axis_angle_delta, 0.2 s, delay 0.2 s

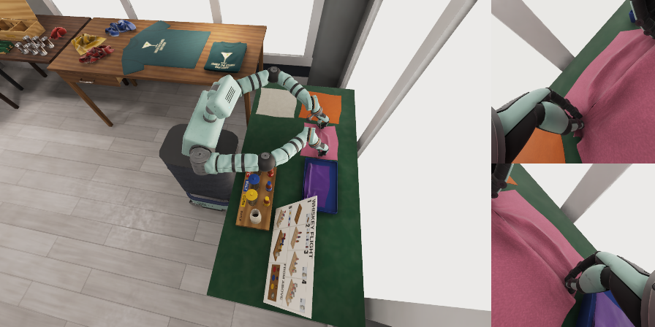R 727 45 16, -1 0 -100, 100 1 -1, 0, tips 13 42 103, 18 47 105, 3 37 104. L 723 240 16, -2 0 -100, -100 -1 2, 0, tips 14 -34 105, 18 -45 105, 2 -38 105. Base. Camera 517 -686 1129, -16 46 -87, 98 21 -6

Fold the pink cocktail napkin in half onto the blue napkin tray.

right position: 0.0 -0.1 1.3; rotation: 0.17 -0.98 -0.03 0.7; thumb: 0.2 1.2 -0.5; index: -0.1 -0.9 -0.4; middle: 0.1 -0.2 -0.1
left position: 0.0 0.0 1.3; rotation: 0.34 -0.53 -0.78 0.7; thumb: 0.1 -1.8 -0.8; index: -0.1 1.0 -0.4; middle: 0.2 0.6 -0.3
